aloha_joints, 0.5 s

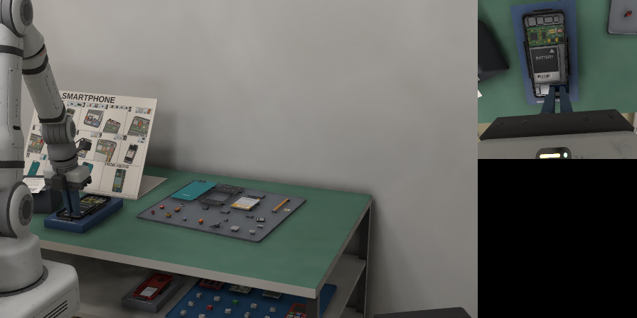R joints -15 11 141 -6 20 -162, 402 84 853, 14 0 -99, 4 -100 1, 8. Torso joints 427. Base. Camera -952 -996 1539, 87 39 -31, 41 -91 -1
[-0.265, 0.194, 2.457, -0.105, 0.358, -2.821, 0.08, 0.427, 0.000, 0.000, 0.000]

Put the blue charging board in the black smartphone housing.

[-0.252, 0.211, 2.462, -0.077, 0.332, -2.866, 0.07, 0.427, 0.000, 0.000, 0.000]
